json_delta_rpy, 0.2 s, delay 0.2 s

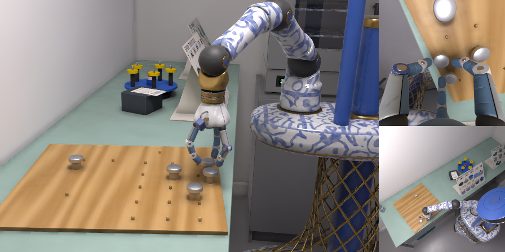R 334 537 78, -1 1 -100, 73 -68 -1, 46, tips 0 -31 147, 27 16 147, -27 16 146. Base. Camera 259 1641 530, 11 -94 -32, -99 -13 2

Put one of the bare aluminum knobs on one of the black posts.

{"arm": {"position": {"x": -0.5, "y": 0.4, "z": -15.0}, "grip": 0.33}}
